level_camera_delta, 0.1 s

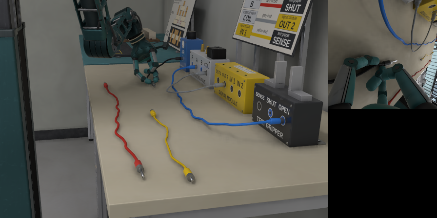R -32 308 1377, 35 75 -56, -33 -46 -82, 22, tips 0 -17 145, -19 -11 99, -17 10 152. Base. Camera 1145, 0 29 96, 100 -1 0

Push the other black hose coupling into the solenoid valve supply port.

R501502499500500500498t500499501i500500500m502499500 B500500500
